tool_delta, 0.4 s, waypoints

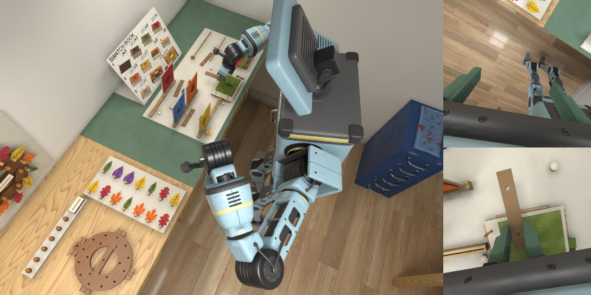R 69 1230 1048, -24 96 12, 41 -1 91, 21. L 31 891 327, 1 100 0, 16 0 99, 110. Base. Camera 2120, 5 89 45, 100 -6 0

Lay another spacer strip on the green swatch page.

R427487472499499501479 L500500500500501500500 B500500500
